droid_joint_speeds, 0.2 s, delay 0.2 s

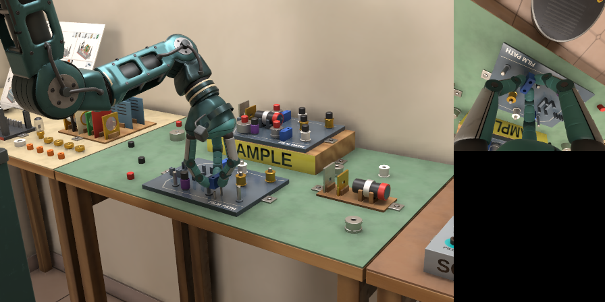R joints 17 1 97 -40 -92 -100, 359 -163 51, 0 -1 -100, 19 98 -1, 17, tips 0 -16 154, 15 9 153, -15 9 153. Torso joints 785. Base. Camera -523 -674 480, 82 45 -35, 46 -89 -6

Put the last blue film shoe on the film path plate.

[0.06, 0.01, -0.08, 0.09, 0.08, -0.03, 0.98, 0.000, 0.000, 0.000, 0.000, 0.000, 0.000, 0.000, 0.000, 0.000, 0.000, 0.000, 0.000, 0.00]
